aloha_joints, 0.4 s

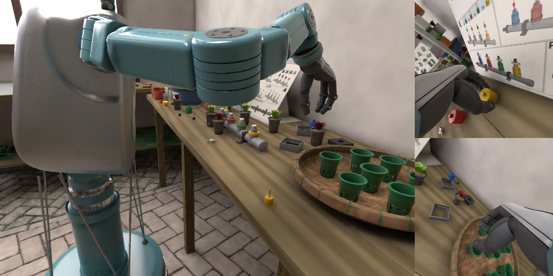R joints 89 65 -62 105 -115 76 -142, 590 -341 933, 0 0 -100, 100 0 0, 30, tips 15 24 125, 24 69 125, 6 69 125. L joints 89 31 -83 62 42 -86 95, 687 342 787, 0 0 -100, -48 -88 0, 29, tips 15 -24 125, 24 -68 125, 6 -68 126. Torso joints 186. Base. Camera 102 -825 1078, 34 87 -34, 93 -36 1
[1.559, 0.548, -1.442, 1.083, 0.734, -1.506, 1.663, 0.30, 0.015, -0.024, 0.125, 0.024, -0.068, 0.125, 0.006, -0.068, 0.126, 1.554, 1.126, -1.089, 1.833, -2.015, 1.323, -2.472, 0.31, 0.015, 0.024, 0.125, 0.024, 0.069, 0.125, 0.006, 0.069, 0.125, 0.186, 0.000, 0.000, 0.000]

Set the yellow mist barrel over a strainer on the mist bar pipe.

[1.605, 0.558, -1.474, 1.109, 0.772, -1.522, 1.661, 0.12, 0.016, -0.035, 0.121, 0.023, -0.061, 0.124, 0.006, -0.060, 0.123, 1.553, 1.126, -1.090, 1.832, -2.015, 1.322, -2.472, 0.31, 0.015, 0.024, 0.125, 0.024, 0.069, 0.125, 0.006, 0.068, 0.125, 0.187, 0.000, 0.000, 0.000]
